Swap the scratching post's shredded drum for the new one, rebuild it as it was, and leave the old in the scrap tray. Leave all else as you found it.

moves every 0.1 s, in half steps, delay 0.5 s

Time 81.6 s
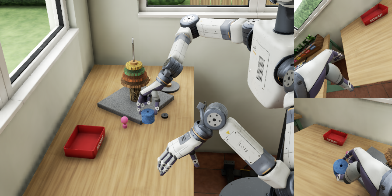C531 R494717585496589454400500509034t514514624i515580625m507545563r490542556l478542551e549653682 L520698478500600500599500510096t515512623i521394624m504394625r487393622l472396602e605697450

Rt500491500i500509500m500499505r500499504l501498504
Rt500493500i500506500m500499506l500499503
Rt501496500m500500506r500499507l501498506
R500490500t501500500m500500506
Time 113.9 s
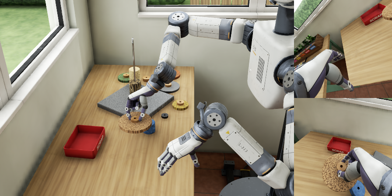C531 R481709561488588455404501527016t515526624i515568625m507545562r490542556l478541551e531641655 L520698479500600500599500510096t515512623i521394624m504394625r487393622l472396602e605697450

R500526500500502500500t500498500i500502500
Rt500496500i500504500
Rt500492500i500508500m500499503r500499502l500499501
Rt500491500i500509500m500499506r500497503l500499504
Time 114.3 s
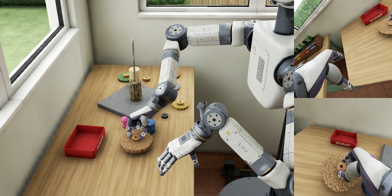C531 R481725555487588455404500528016t515526624i515568625m507545562r490542556l478541551e529653645 L520698479500600500599500510096t515512623i521394624m504394625r487393622l472396602e605697450

Rt500494500i500505500r500499506l500499503
R500500500t500498500m500500506r500499504l501499505
R500498500m499500506r500500503l501499504
R500482500r500500502l501499504
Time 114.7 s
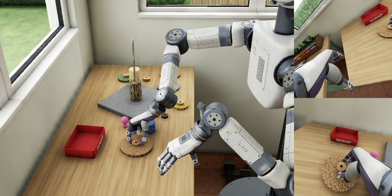C531 R481731555487588455404500529020t515523624i515571625m507545562r490542556l478541551e529657644 L520698479500600500599500510096t515512623i521394624m504394625r487393622l472396602e605697450

R501460505t500495500i500506500m500500503r500500502l500500502e498472511
R506442529500498500500t500489500i500511500r500500502l500500502e505458535
R513436557r500500502e513448564
R519442586500496500500m500500501r500500502
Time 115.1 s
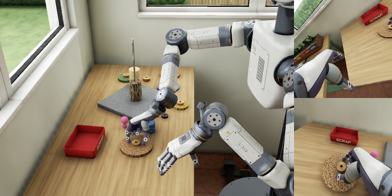C531 R481731555487588455404500529031t515515624i515578625m507544570r490540562l478540556e529657644 L520698479500600500599500510096t515512623i521394624m504394625r487393622l472396602e605697450

R523456605
R526464613500496500500e554466612
R527466619500494500500e564464611
R528466617
